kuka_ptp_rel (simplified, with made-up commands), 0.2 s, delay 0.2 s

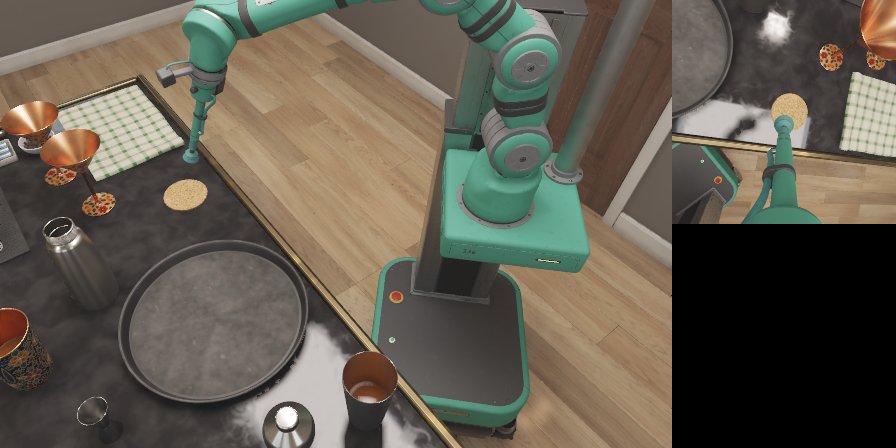R joints 81 11 27 71 -16 61 105, 163 -658 138, 6 -32 -95, -39 -88 27, 40. Torso joints 538. Camera 930 -230 857, -66 -10 -75, -16 99 0

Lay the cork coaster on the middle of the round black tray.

PTP_REL {A1 0.65, A2 9.03, A3 -3.60, A4 -6.98, A5 -2.66, A6 7.83, A7 -4.36}
